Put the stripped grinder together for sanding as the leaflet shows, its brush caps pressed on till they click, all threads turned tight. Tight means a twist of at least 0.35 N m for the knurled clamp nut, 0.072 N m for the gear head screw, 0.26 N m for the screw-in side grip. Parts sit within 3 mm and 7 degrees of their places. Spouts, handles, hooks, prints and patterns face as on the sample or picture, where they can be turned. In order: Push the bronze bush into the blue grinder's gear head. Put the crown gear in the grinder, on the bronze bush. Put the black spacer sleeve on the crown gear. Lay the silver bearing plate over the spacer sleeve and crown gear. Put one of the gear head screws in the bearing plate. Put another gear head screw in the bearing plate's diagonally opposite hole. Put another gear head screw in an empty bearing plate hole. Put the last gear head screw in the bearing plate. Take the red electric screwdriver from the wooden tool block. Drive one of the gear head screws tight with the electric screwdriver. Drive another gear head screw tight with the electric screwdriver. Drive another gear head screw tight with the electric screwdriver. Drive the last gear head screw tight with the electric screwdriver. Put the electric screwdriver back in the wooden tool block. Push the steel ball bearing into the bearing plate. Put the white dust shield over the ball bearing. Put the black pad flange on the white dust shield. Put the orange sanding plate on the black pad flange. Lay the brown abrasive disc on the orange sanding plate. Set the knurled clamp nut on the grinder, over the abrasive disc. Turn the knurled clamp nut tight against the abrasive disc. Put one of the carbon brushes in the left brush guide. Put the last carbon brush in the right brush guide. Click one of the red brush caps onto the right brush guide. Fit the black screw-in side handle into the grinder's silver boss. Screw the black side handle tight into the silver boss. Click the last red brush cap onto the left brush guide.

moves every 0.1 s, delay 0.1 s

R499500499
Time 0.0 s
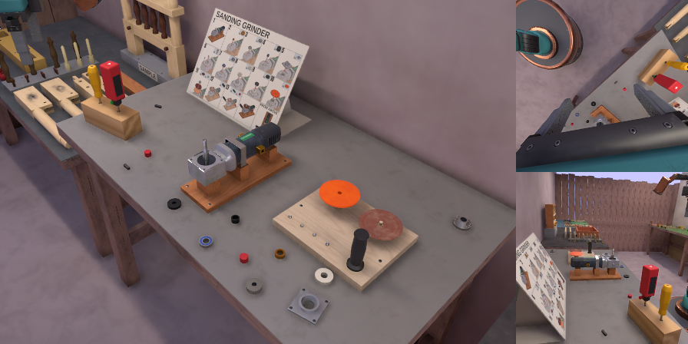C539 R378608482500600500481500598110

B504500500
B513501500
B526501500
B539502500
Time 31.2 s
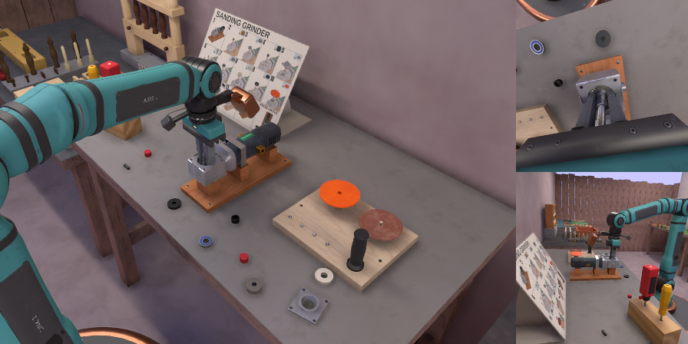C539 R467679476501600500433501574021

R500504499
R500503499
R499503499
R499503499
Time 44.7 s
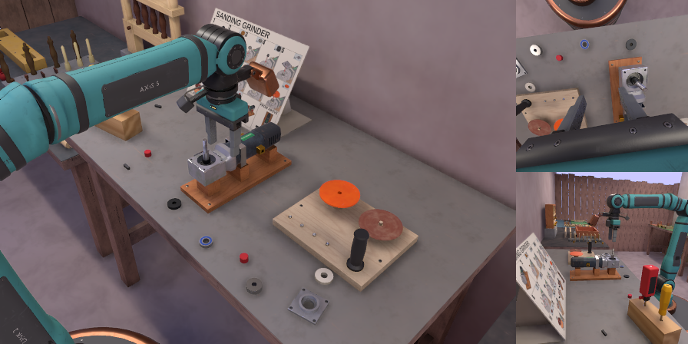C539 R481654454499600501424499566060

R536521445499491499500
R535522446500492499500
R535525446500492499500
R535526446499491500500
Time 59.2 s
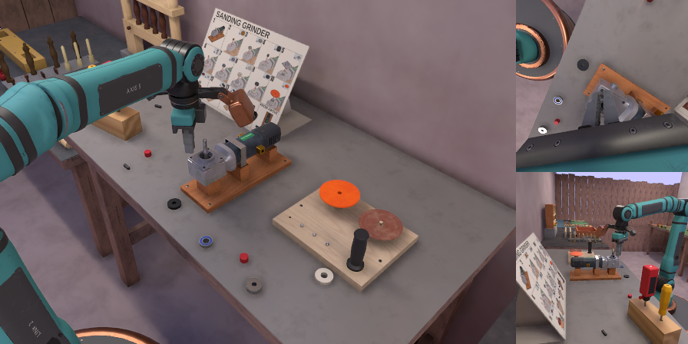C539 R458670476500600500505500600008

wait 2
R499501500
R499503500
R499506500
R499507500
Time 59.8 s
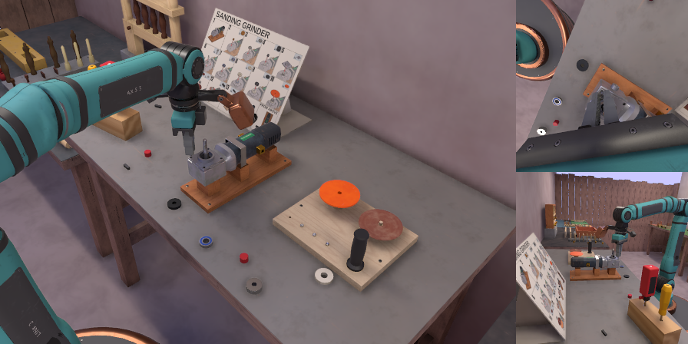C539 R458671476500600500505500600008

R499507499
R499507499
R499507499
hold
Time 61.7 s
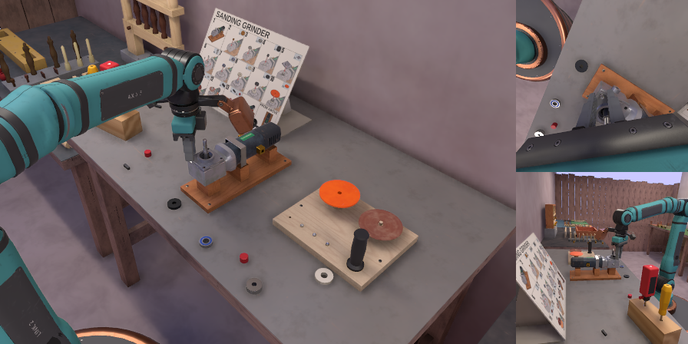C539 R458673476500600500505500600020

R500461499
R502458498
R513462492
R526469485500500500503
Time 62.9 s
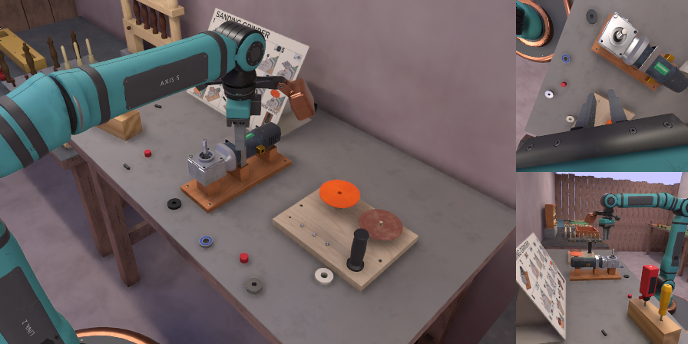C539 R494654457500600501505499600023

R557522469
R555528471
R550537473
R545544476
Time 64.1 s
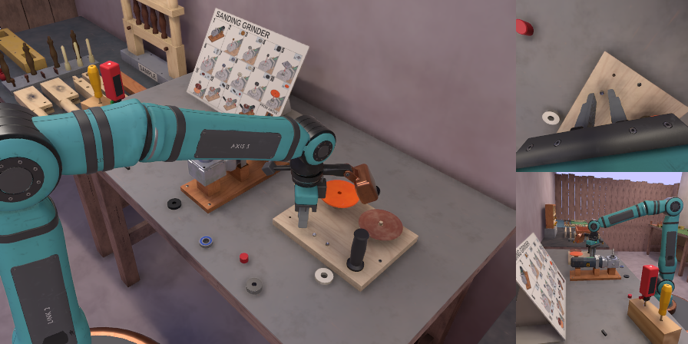C539 R526697440500600500505500600023

hold
hold
hold
R499500499500500500477
hold
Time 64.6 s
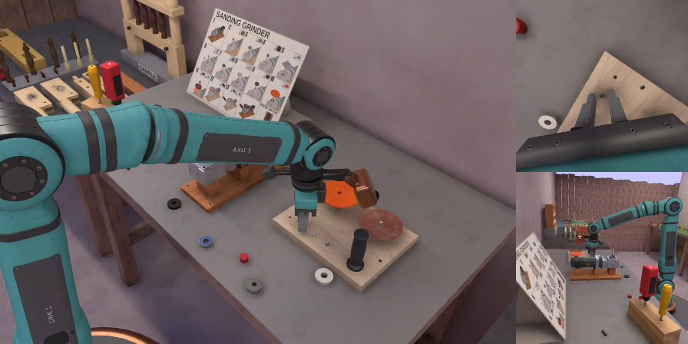C539 R526699440500600500505500600016

hold
hold
R499493500
R499482500
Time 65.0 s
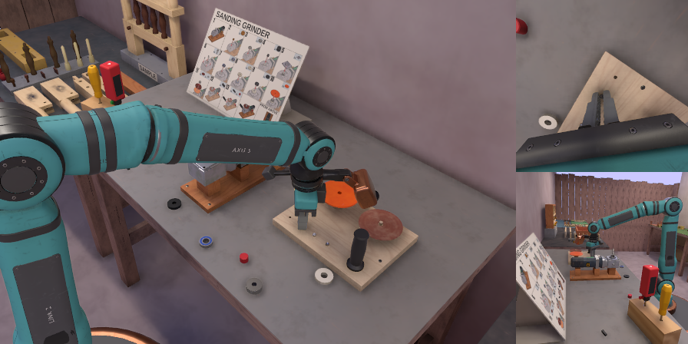C539 R526699440500600500505500600007

R495469503
R487459508
R476456515
R466457523
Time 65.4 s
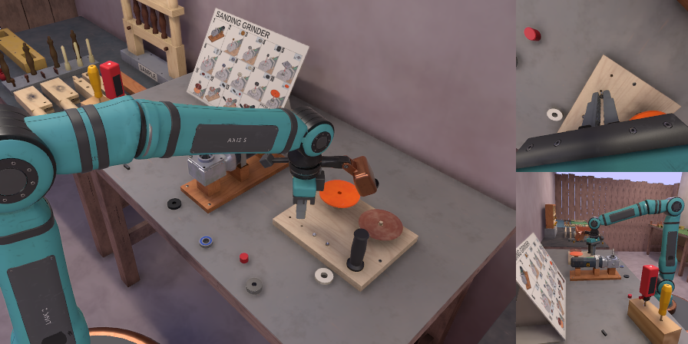C539 R522687443500600500505500600007

R459464528
R454468531
R451473533
R449477534
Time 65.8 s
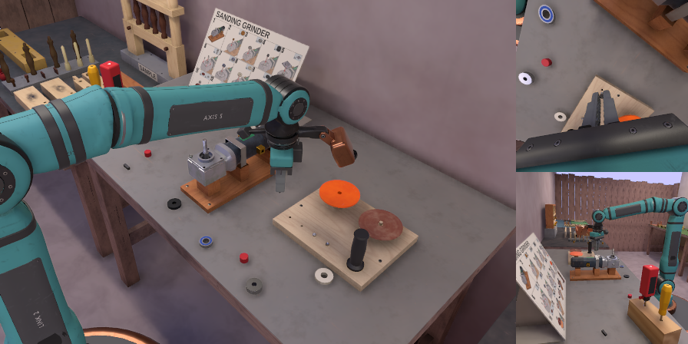C539 R510677451500600500505500600007

R449480535
R448483535
R448487536
R447490536
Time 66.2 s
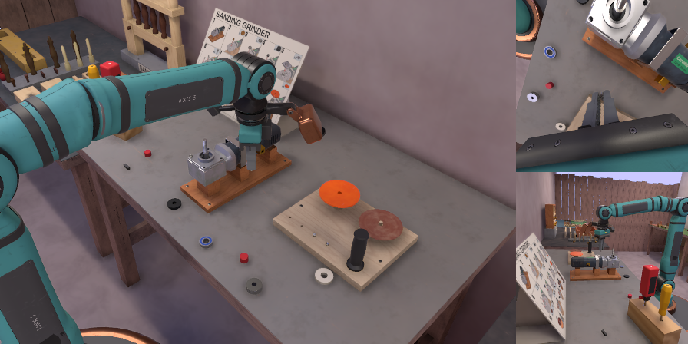C539 R493670463500600500505500600007

R453497532
R462503525
R475507516
R486506508
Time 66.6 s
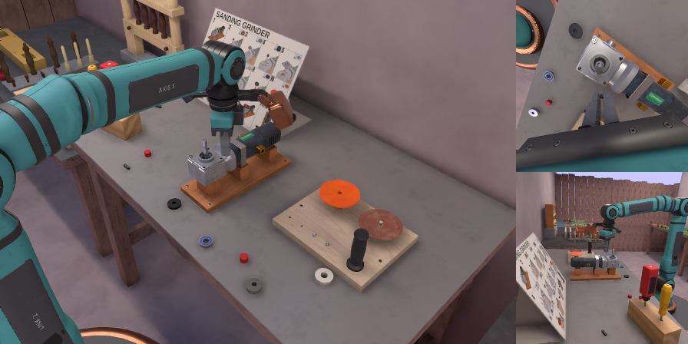C539 R478669474500600500505500600007

hold
hold
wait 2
R499501500
R499503500
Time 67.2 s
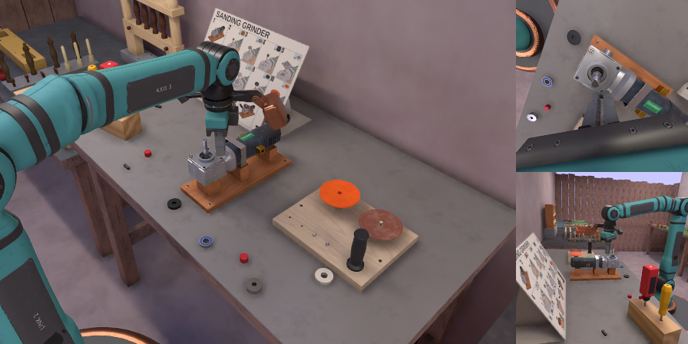C539 R477670475500600500505500600007

R499505500
R499507500
R499507499
R499507499
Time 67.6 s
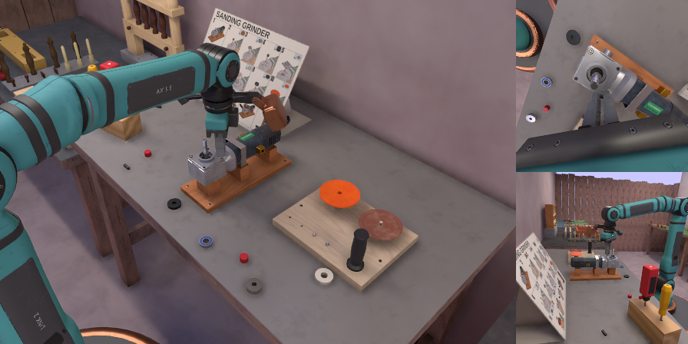C539 R477672475500600500505500600007

R499506499
R499505499
hold
R499500499
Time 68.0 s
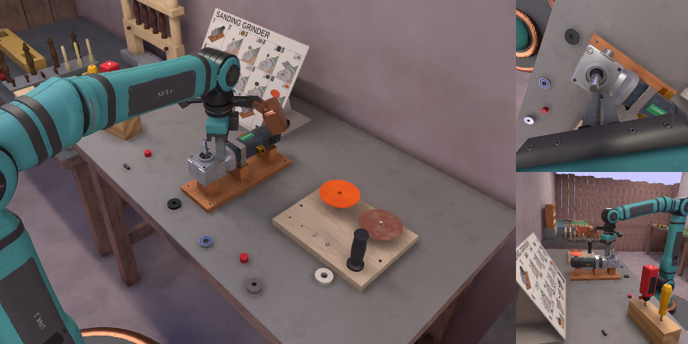C539 R477674475500600500505500600007

hold
hold
hold
hold
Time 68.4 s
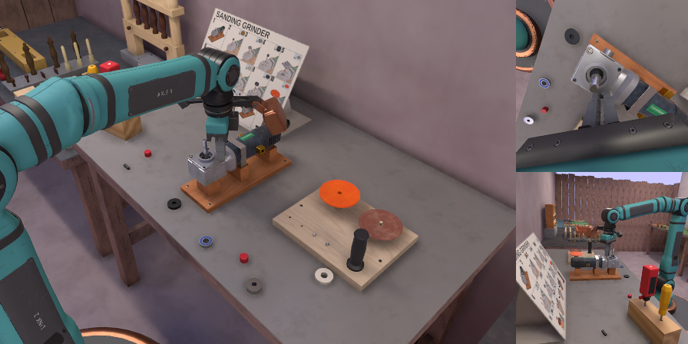C539 R477674475500600500505500600007

hold
R499500500500500500513
hold
R499500500
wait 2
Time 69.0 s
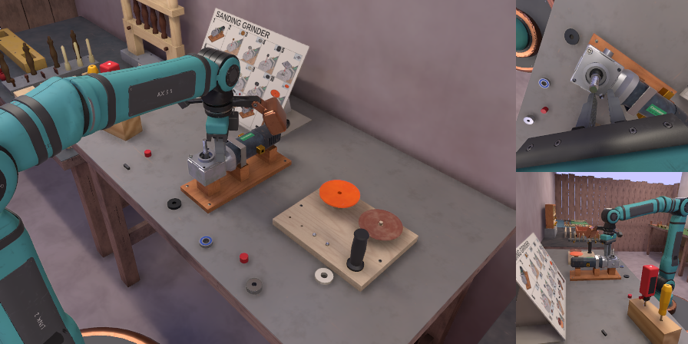C539 R477674475500600500505500600020

hold
R499490499
R501480498500499500500
R509474491500495500500
R521475483500489500500
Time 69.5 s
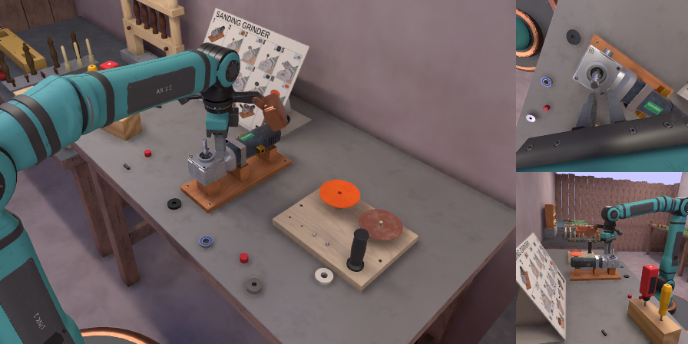C539 R477670475500600500505500600020

R535478473500479500500
R545480465500471500500
R552483460500466500500
R555487458500464499500
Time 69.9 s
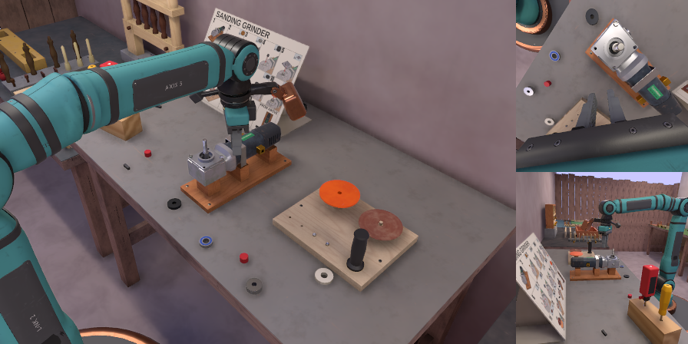C539 R491662464499600500475499597020

R556492457500464499500
R556497456500463499500
R556505456500463499500
R555513457500463499500
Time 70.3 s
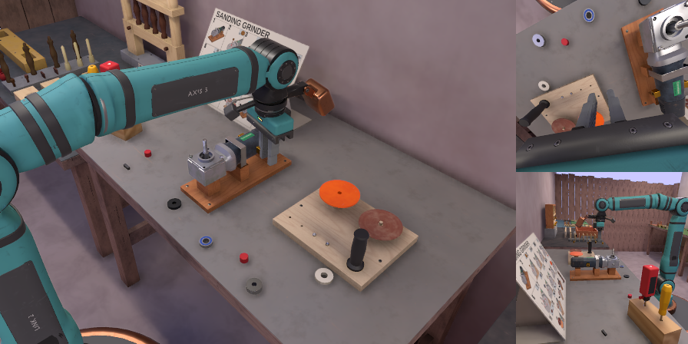C539 R510660450500600501437499578020

R552524460499463499500
R547534464499463499500
R539545469499463500500
R531555475500464500500
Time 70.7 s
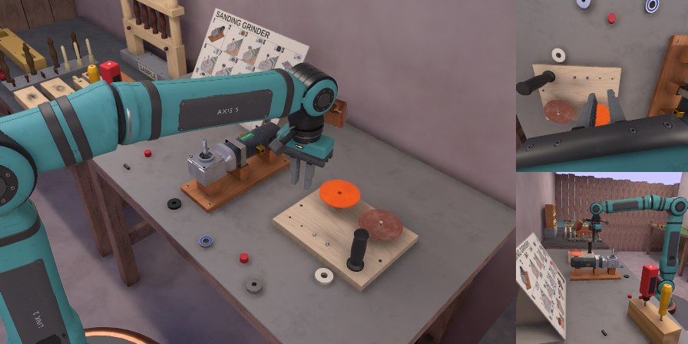C539 R525668439500600500413500549020

R521563483500465500500
R512565490500468499500
R505559495500477499500
R501548498
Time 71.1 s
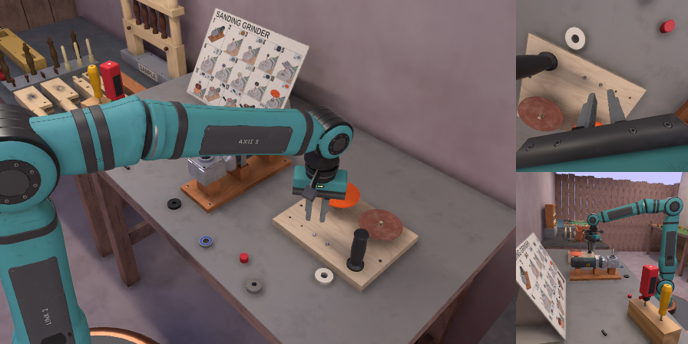C539 R532691433500600500400500509020

R500530499
R499515499
hold
hold
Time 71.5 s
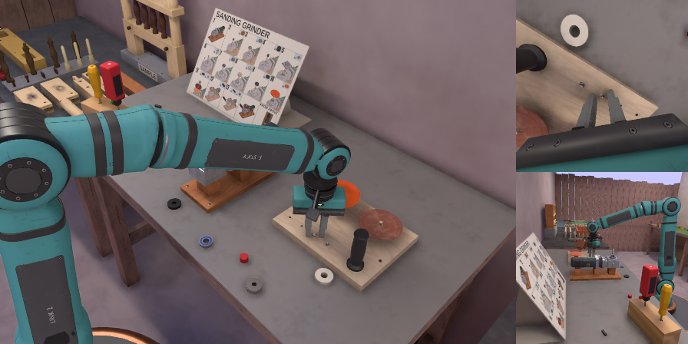C539 R532699433500600500400500505020

hold
R499500500500500500480
hold
hold
hold
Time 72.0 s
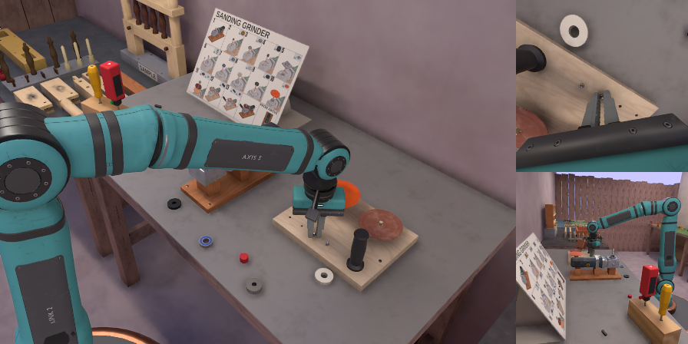C539 R532699433500600500400500505008

R499498500
R499488500
R498475500
R490463504
R479458510
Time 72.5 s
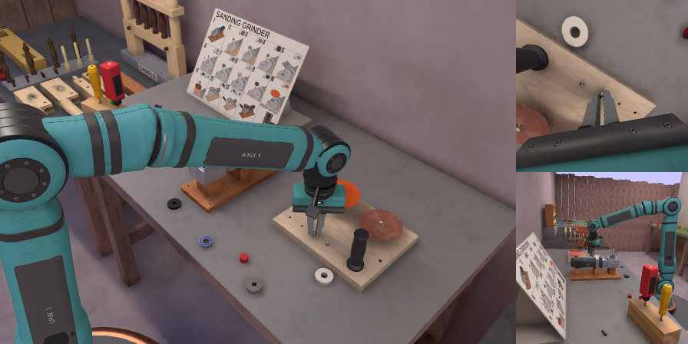C539 R532696433500600500400500505008

R466459516
R456463521
R449468524
R446473526
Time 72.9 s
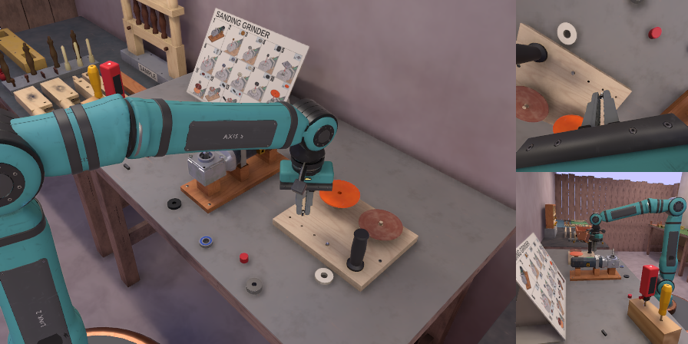C539 R521681439501600500400501505008

R444477527
R443480527
R442482528
R441485528
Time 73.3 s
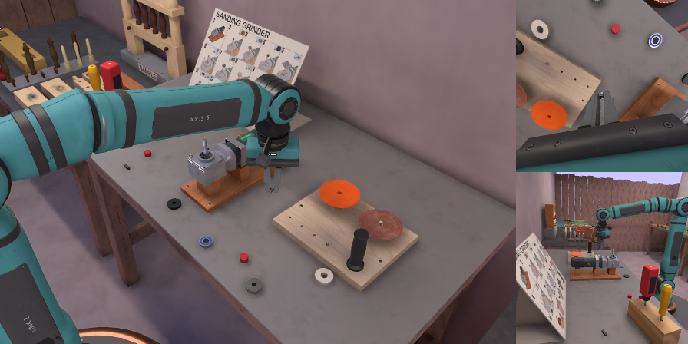C539 R503673448501600500400501505008

R441487528
R441490528
R441492528
R442496527
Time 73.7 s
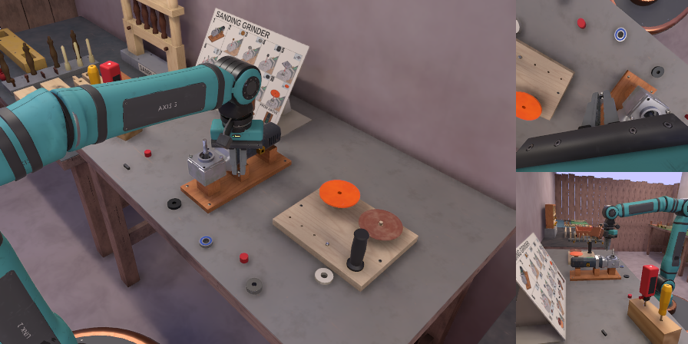C539 R483669457501600500400501505008

R451502523
R463506517
R478507510
hold
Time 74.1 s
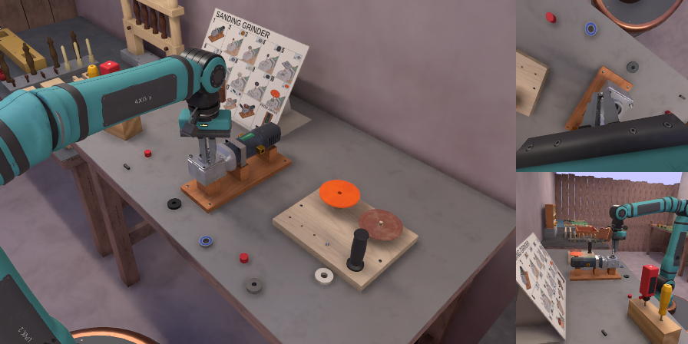C539 R469669464501600500400501505008

hold
hold
hold
R500501500
R499504500
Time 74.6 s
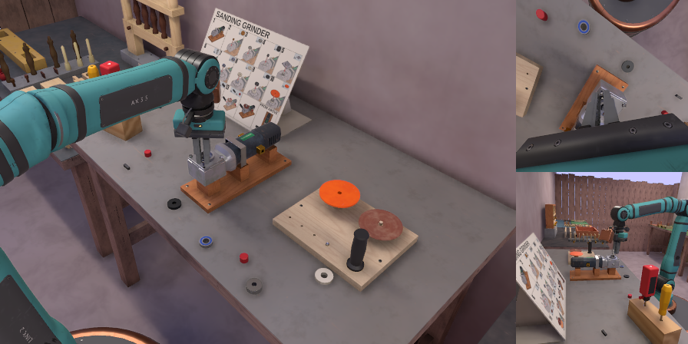C539 R467670466500600500400500505008

R499506500
R499507500
R499507500
R499507500
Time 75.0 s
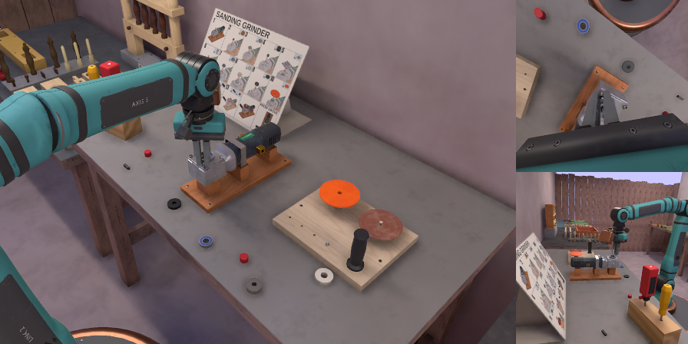C539 R467672466500600500400500505008

R499507499
R500505499
hold
R499500499
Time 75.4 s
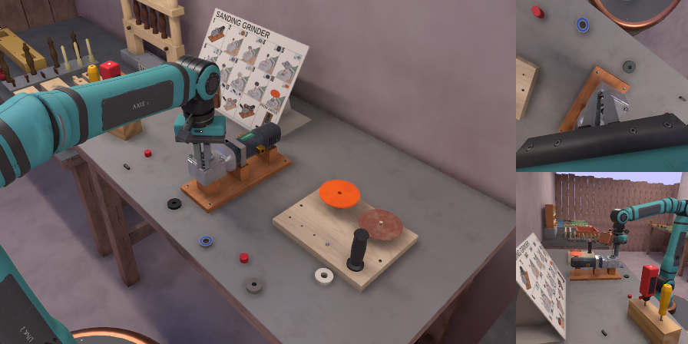C539 R467674466500600500400500505008

hold
hold
hold
hold
hold
R499500500500500500512
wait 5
R499489499
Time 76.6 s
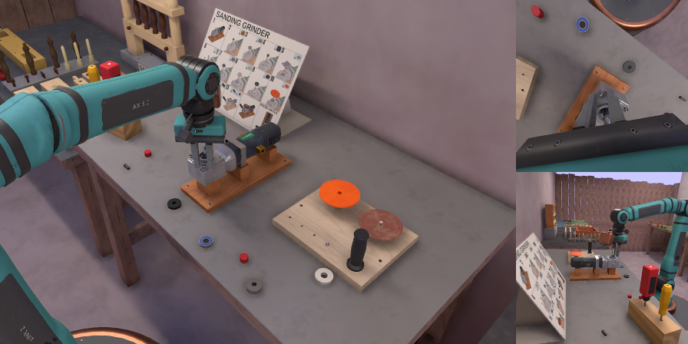C539 R467674466500600500400500505020

R501480498
R511475493
R524477486
R539480478
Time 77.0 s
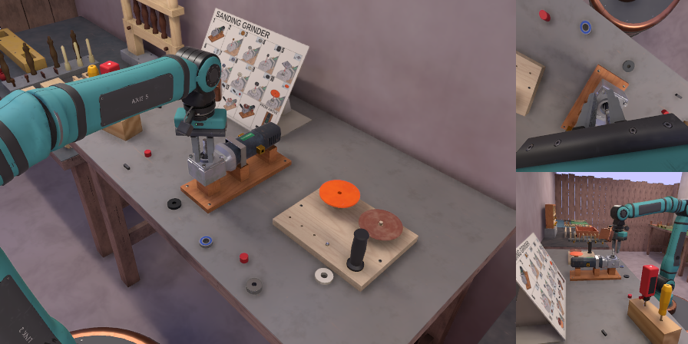C539 R470667464500600500400500505020

R550481472500500500503
R557484468
R560487466
R561490465
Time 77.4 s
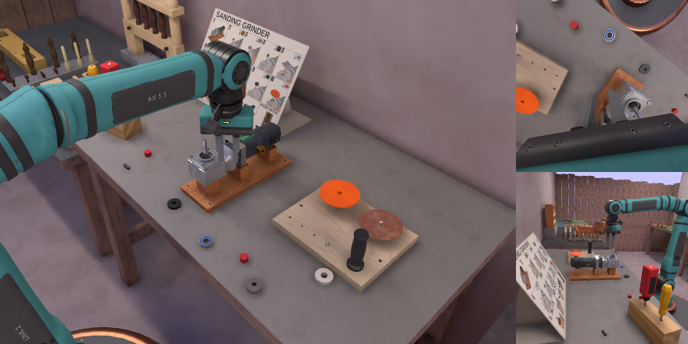C539 R487661454500600501400500505023

R562494464
R562498464
R562502464
R562508465
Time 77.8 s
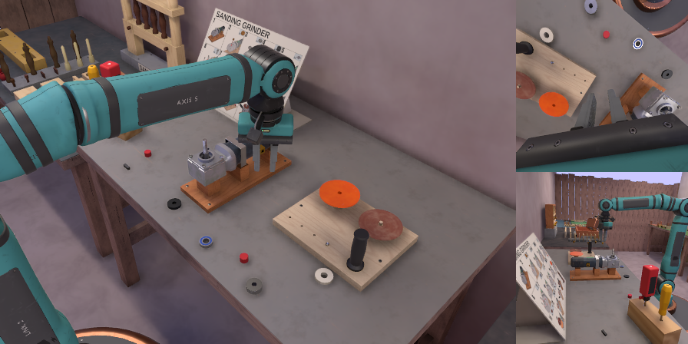C539 R505660444499600501400499505023

R561515466
R558525467
R553534469
R546545474
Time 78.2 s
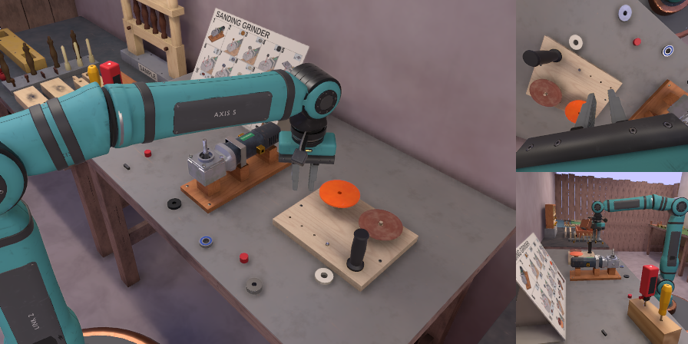C539 R528667432499600501400499505023

R537554479
R525562485
R515565490
R507559495
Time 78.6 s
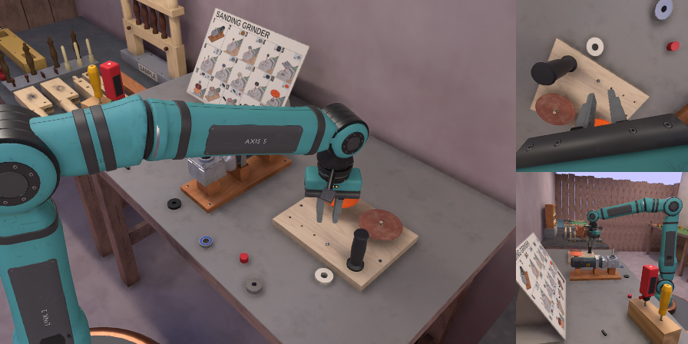C539 R538686426500600500400500505023

R503549498
R500530499
hold
hold
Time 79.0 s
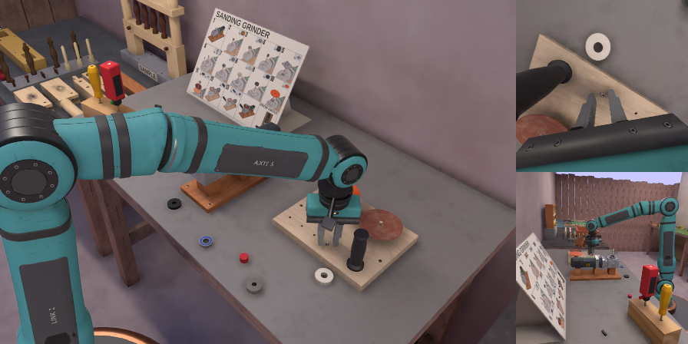C539 R539699425500600500400500505023

R499501500
hold
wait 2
R499499500500500500477
hold
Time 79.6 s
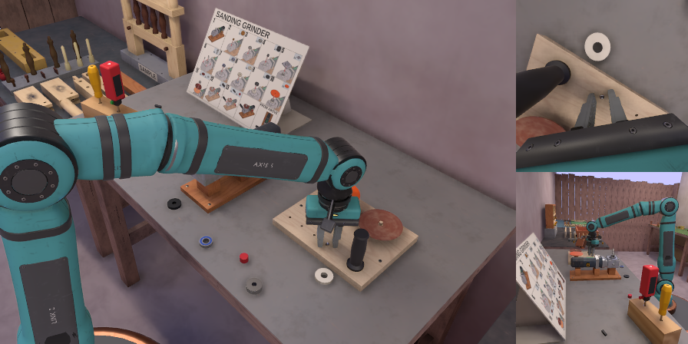C539 R539699426500600500400500505023

hold
hold
R500498499
R499487500
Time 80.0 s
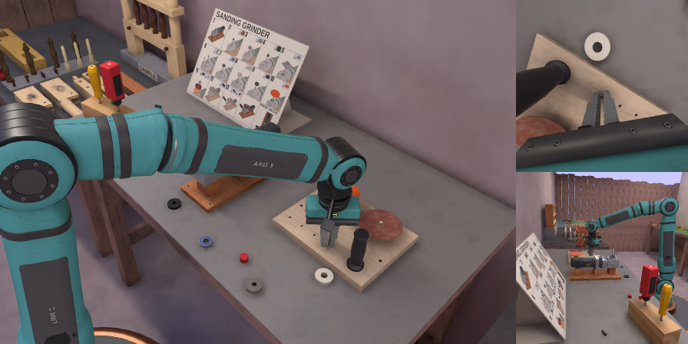C539 R539699426500600500400500505008

R498473502
R493460513
R487454525
R480453537
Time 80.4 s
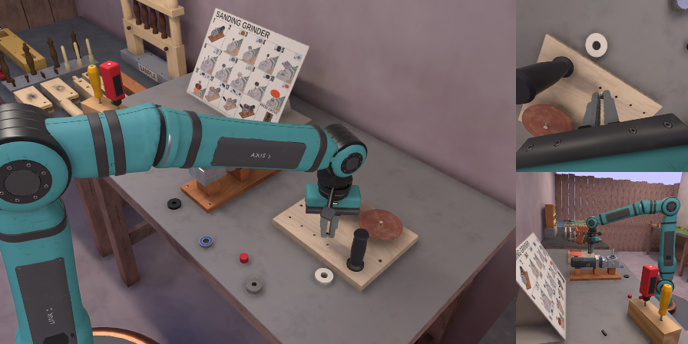C539 R537688429500600500400500505008

R475456546
R470460550
R466463552
R462466551
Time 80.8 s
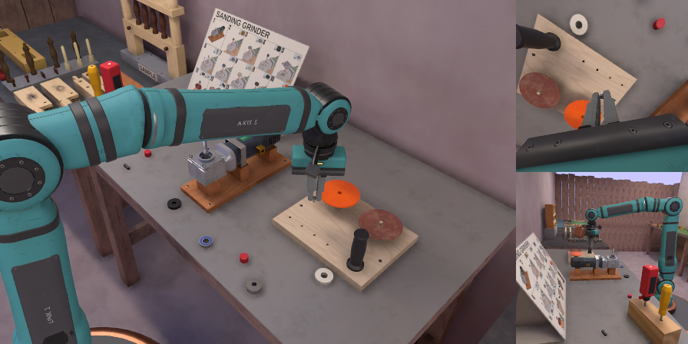C539 R530676443500600500400500505008

R459468550
R455470549
R451473547
R447476544
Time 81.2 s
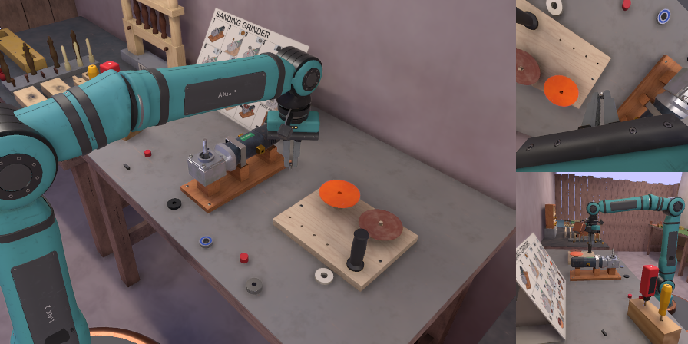C539 R514664462501600500400501505008

R444479540
R440483536
R437487533
R434493529
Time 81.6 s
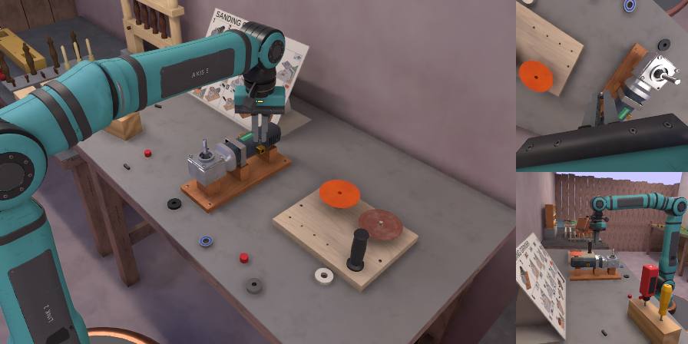C539 R498658474501600500400501505008

R434501525
R436514521
R442526517
R458534511
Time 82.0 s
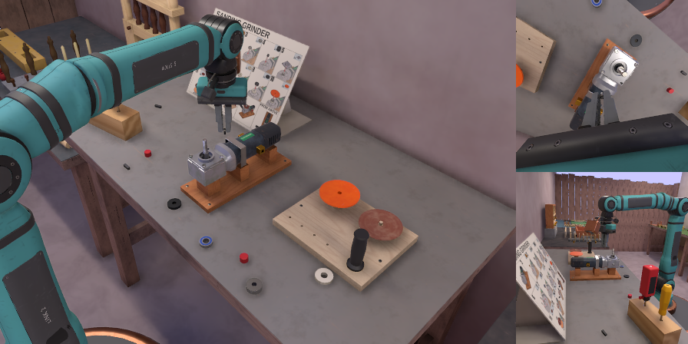C539 R474660483501600500400501505008

R474537506
R488528502
hold
hold
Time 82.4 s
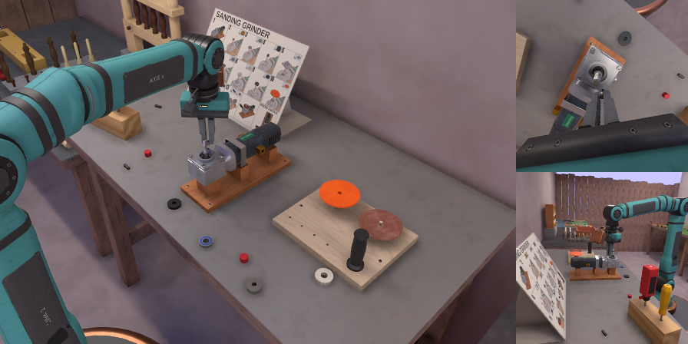C539 R468670485500600500400500505008

hold
R499500499
hold
R499501499
R499503499
R499506499
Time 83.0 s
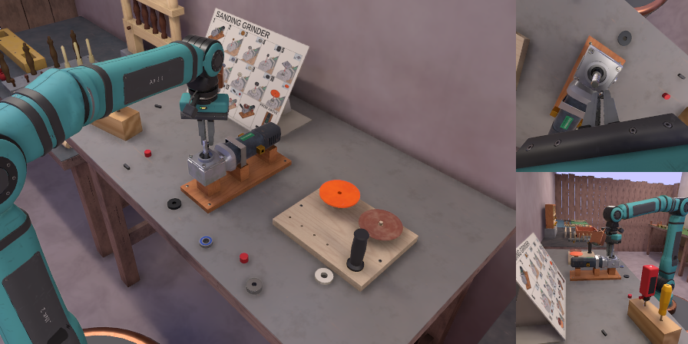C539 R468671485500600500400500505008

R499507500
R499507500
R499506500
R499506499
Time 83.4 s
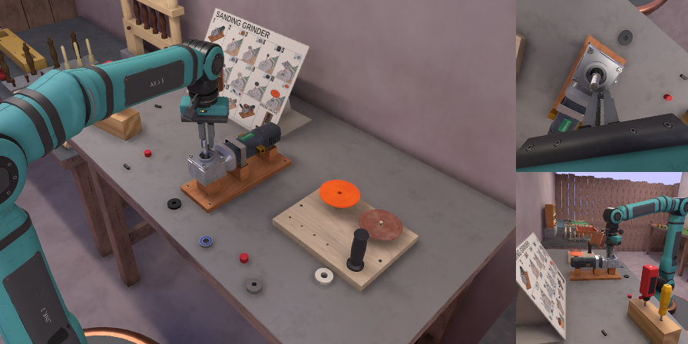C539 R468673485500600500400500505008

R499505499
hold
R499500499
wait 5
R499500499500500500512
hold
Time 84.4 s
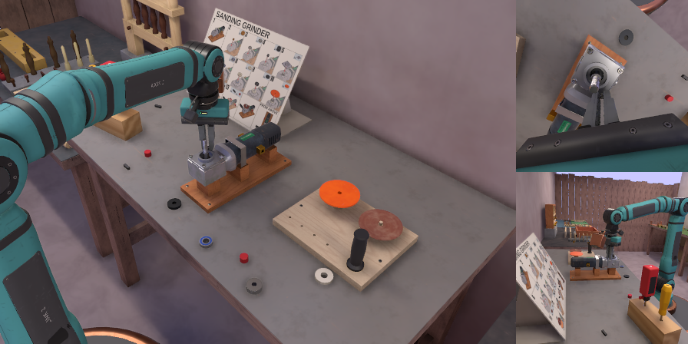C539 R468674485500600500400500505008

hold
hold
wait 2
R499487500
R497475501500501500500
